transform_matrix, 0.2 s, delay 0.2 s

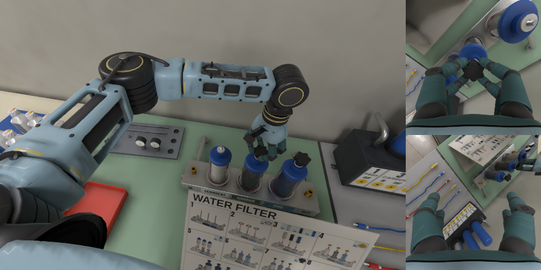R 375 -436 1254, 12 47 -88, 34 81 48, 112, tips 19 -66 131, 19 66 131, -19 66 131, -19 -66 131. L 482 11 1059, 0 0 -100, 48 88 0, 18, tips 19 17 130, 19 -17 130, -19 -17 130, -19 16 130. Base. Head 25 50. Camera 125 30 1505, 58 27 -76, 42 -91 0
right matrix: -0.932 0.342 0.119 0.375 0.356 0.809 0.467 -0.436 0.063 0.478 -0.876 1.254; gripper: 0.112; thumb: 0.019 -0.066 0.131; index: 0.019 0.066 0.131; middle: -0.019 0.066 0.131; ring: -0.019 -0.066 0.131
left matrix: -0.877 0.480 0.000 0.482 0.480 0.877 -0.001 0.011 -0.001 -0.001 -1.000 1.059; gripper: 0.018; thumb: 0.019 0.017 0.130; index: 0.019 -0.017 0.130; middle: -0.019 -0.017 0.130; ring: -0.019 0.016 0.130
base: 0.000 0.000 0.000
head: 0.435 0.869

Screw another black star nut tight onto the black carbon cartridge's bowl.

right matrix: -0.932 0.341 0.119 0.375 0.356 0.810 0.466 -0.436 0.062 0.477 -0.877 1.254
left matrix: -0.020 1.000 0.005 0.481 1.000 0.020 0.003 0.011 0.003 0.005 -1.000 1.060; gripper: 0.003; thumb: 0.019 0.011 0.128; index: 0.019 -0.006 0.126; middle: -0.019 -0.007 0.126; ring: -0.019 0.006 0.126
head: 0.432 0.870
